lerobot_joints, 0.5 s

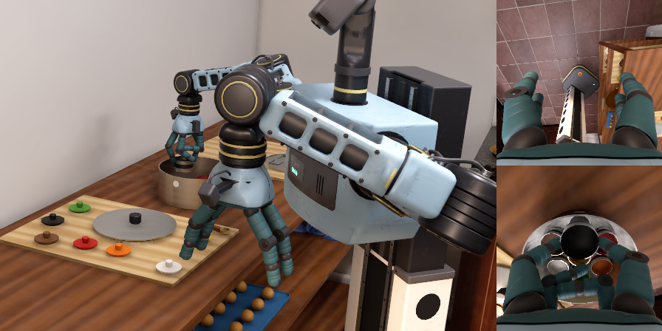R joints 78 116 -100 59 106 -75 108, 102 -763 876, 0 0 -100, -98 -21 0, 48, tips 19 -31 131, 19 33 132, -19 -19 83, -19 6 118. L joints 124 73 -97 107 -72 112 -15, 401 347 1108, -1 0 -100, 63 -78 0, 112, tips 19 66 131, 19 -66 131, -19 -66 131, -19 66 131. Torso joints 665. Base. Camera 765 1210 1536, -38 -87 -30, -92 38 6
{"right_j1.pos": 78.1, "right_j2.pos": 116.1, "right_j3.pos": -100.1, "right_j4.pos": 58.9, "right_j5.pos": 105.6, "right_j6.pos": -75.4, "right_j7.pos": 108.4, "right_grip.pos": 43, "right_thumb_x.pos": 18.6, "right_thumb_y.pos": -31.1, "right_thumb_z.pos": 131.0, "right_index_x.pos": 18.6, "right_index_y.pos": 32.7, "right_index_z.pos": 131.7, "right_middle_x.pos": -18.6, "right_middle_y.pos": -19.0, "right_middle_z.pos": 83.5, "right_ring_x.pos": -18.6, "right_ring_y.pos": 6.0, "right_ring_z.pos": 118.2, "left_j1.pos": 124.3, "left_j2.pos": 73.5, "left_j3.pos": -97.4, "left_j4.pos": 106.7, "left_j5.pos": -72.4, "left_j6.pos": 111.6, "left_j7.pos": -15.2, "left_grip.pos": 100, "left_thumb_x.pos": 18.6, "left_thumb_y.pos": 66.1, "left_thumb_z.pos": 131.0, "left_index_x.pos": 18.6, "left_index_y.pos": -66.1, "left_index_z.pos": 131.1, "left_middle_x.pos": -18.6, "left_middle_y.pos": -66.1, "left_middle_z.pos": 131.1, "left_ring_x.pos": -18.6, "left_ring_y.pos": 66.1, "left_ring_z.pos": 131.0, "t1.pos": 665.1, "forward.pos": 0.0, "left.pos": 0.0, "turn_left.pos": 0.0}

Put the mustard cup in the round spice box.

{"right_j1.pos": 83.1, "right_j2.pos": 112.1, "right_j3.pos": -114.3, "right_j4.pos": 55.4, "right_j5.pos": 110.6, "right_j6.pos": -66.5, "right_j7.pos": 107.1, "right_grip.pos": 29, "right_thumb_x.pos": 18.6, "right_thumb_y.pos": -24.5, "right_thumb_z.pos": 130.0, "right_index_x.pos": 18.6, "right_index_y.pos": 21.2, "right_index_z.pos": 130.1, "right_middle_x.pos": -18.6, "right_middle_y.pos": -21.2, "right_middle_z.pos": 85.5, "right_ring_x.pos": -18.6, "right_ring_y.pos": 10.3, "right_ring_z.pos": 115.7, "left_j1.pos": 124.3, "left_j2.pos": 73.5, "left_j3.pos": -97.4, "left_j4.pos": 106.7, "left_j5.pos": -72.4, "left_j6.pos": 111.6, "left_j7.pos": -15.2, "left_grip.pos": 100, "left_thumb_x.pos": 18.6, "left_thumb_y.pos": 66.1, "left_thumb_z.pos": 131.0, "left_index_x.pos": 18.6, "left_index_y.pos": -66.1, "left_index_z.pos": 131.1, "left_middle_x.pos": -18.6, "left_middle_y.pos": -66.1, "left_middle_z.pos": 131.1, "left_ring_x.pos": -18.6, "left_ring_y.pos": 66.1, "left_ring_z.pos": 131.0, "t1.pos": 665.1, "forward.pos": 0.0, "left.pos": 0.0, "turn_left.pos": 0.0}
